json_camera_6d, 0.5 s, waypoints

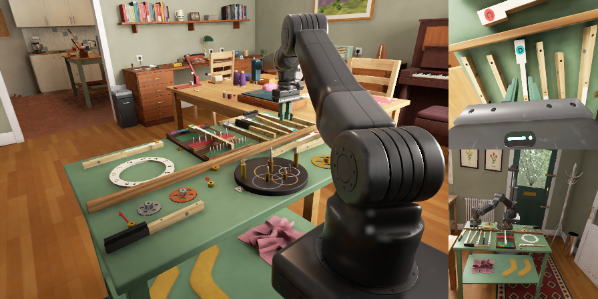R 255 -136 1172, 4 92 39, -87 22 -43, 20. Base. Camera 410, -4 -92 -39
{"arm": {"position": [0.255, -0.136, 1.172], "rotation": [0.486, 0.327, -0.810, -0.873, 0.224, -0.433], "gripper": 0.020}, "base": [0.000, 0.000, 0.000]}

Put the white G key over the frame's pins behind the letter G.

{"arm": {"position": [0.256, -0.097, 1.187], "rotation": [0.489, 0.327, -0.809, -0.872, 0.225, -0.435], "gripper": 0.020}, "base": [0.000, 0.000, 0.000]}
